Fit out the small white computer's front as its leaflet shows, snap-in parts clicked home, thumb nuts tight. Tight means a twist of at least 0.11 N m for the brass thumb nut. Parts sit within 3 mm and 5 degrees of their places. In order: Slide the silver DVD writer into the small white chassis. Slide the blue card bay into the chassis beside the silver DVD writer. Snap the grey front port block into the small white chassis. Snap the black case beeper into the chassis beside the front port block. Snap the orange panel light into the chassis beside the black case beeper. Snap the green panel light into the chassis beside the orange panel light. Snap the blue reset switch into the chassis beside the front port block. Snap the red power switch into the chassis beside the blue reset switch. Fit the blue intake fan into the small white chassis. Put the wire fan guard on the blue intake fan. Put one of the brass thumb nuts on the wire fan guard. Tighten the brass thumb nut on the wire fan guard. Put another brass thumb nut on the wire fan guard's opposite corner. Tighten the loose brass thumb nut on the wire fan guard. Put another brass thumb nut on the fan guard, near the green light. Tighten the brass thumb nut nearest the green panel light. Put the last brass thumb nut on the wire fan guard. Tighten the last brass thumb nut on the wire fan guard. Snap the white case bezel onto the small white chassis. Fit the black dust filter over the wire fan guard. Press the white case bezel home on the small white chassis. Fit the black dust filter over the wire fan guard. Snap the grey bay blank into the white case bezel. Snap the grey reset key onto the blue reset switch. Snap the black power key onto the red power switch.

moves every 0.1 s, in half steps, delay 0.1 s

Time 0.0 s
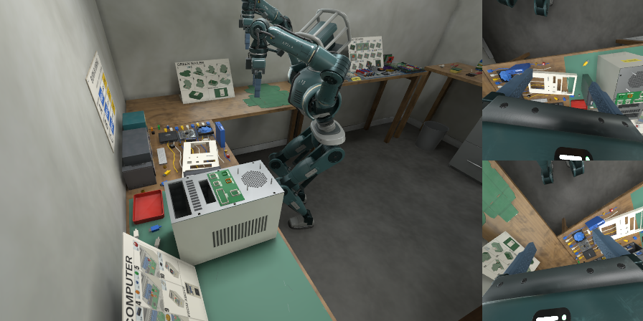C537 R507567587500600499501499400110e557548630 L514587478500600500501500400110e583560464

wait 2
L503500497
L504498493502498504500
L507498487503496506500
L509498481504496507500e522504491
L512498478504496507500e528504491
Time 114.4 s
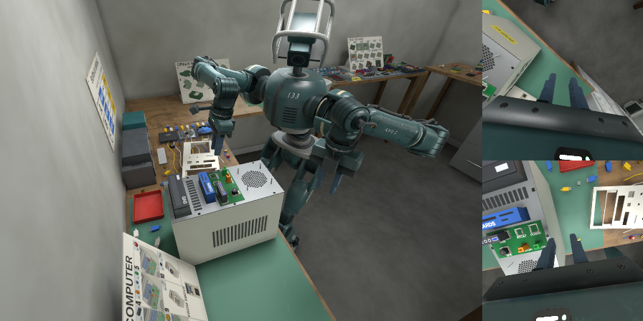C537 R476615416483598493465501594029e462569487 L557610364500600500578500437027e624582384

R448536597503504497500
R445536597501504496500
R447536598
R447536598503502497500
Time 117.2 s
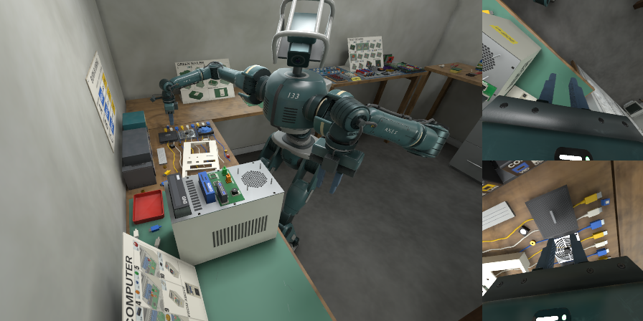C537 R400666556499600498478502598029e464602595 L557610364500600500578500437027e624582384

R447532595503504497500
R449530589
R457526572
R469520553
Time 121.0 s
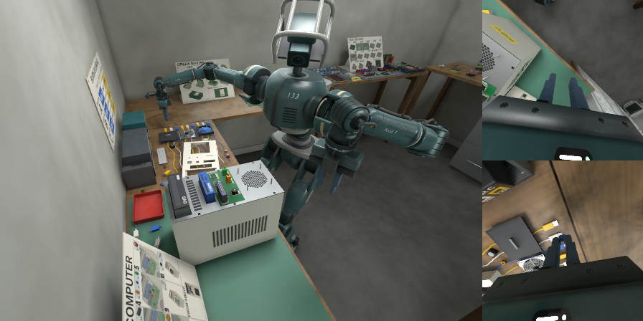C537 R386671579501600499480501598012e458601590 L557610364500600500578500437027e624582384

hold
hold
hold
R500502500
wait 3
B500501499
B501504496
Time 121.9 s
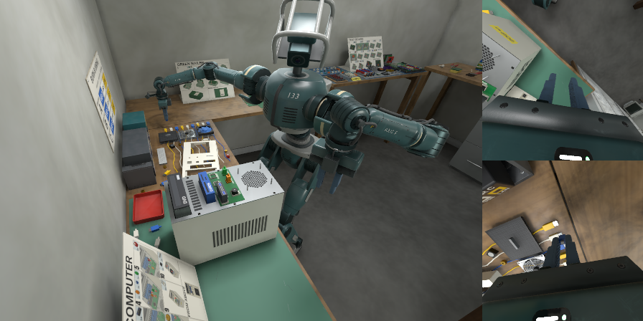C537 R386671579501600499480501598012e458601589 L557610364500600500578500437027e624582384

B502509491
B503515487
B504520482
B505524478
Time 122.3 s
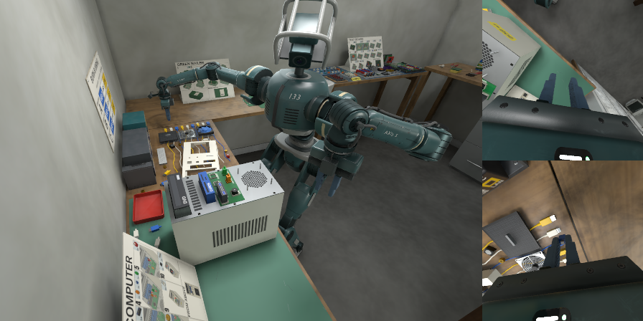C537 R390671580501600499483501598012e461601589 L555610360500600500576500435027e623582380

B506527474
B507531472
B508534469
B509536467
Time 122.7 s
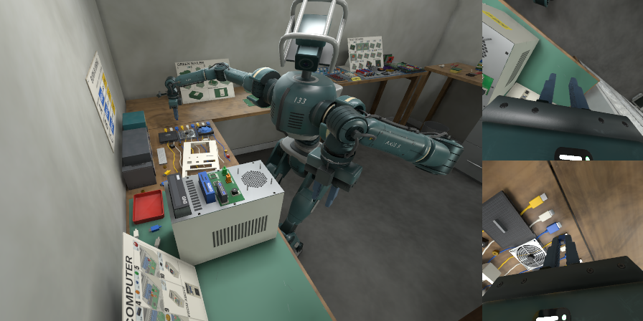C537 R403671583501600499490501600012e474601586 L550610351500600500571500430027e620582366

B509537465
B509538464
B509539463
B509538464
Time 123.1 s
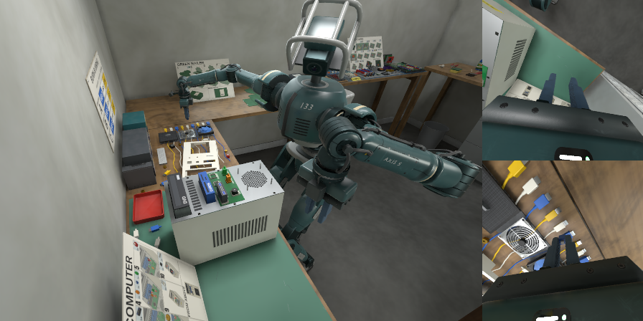C537 R420671585501600499500501600012e490601581 L543610339500600500564500423027e614582347

B509537466
B508535467
B508533469
B507530472
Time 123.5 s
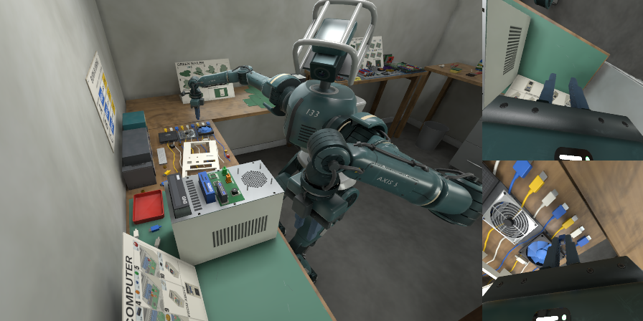C537 R436671585501600499510501599012e506601574 L534610328501600500556500417027e606582329

B506527475
B505523479
B504518483
B503513488
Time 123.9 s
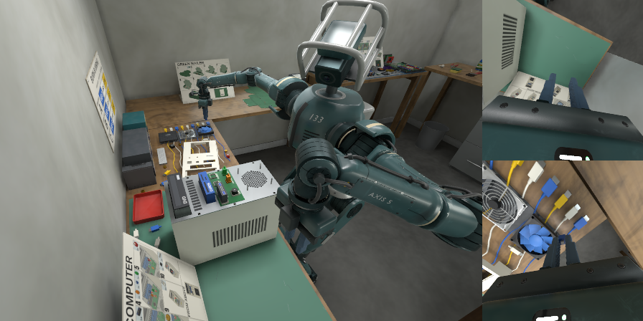C537 R447671584501600499517501599012e517601568 L528610321500600500550500413027e598582316

R500502500 B502508492
hold
hold
hold
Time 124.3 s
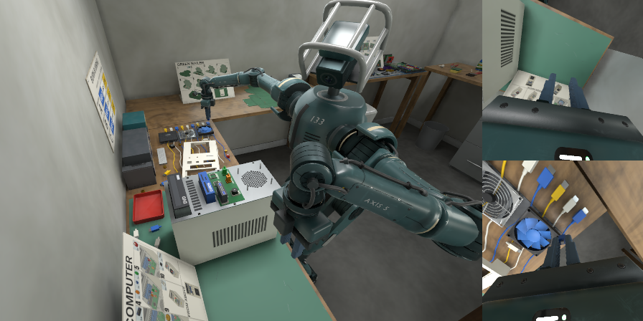C537 R451671583501600499519501598012e521601565 L526610319500600500548500412027e596582312

R502480489
R505458472500498500500
R509454443500494500500
R513464416500492500500
